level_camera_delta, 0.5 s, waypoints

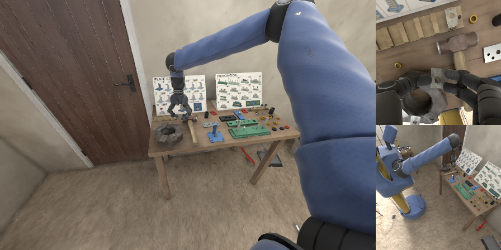R -52 488 697, 1 100 0, 99 -1 -16, 23, tips 0 -25 158, 15 21 160, -15 21 160. Base. Head -14 38. Camera 1380, 0 62 78, 100 0 0

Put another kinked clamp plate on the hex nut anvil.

R500500440500397500485t500504498i500498499m500498499 B499501500 E502502
